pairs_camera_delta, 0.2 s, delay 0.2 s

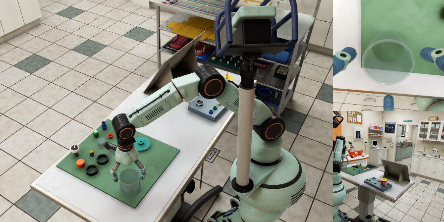R -153 248 1423, 1 76 65, 81 -39 44, 103, tips 0 -60 147, 51 30 147, -51 30 146. Base. Camera 1225, 0 -76 -64

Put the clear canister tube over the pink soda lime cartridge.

position x=+1 y=+21 z=+18 rotation rx=+0.0 ry=-0.4 rz=-0.3 grip=+1 thumb thumb_x=+0 thumb_y=+0 thumb_z=+0 index index_x=+0 index_y=+0 index_z=+0 middle middle_x=+0 middle_y=+0 middle_z=+0 | base forward=+0 left=+0 turn_left=+0.0
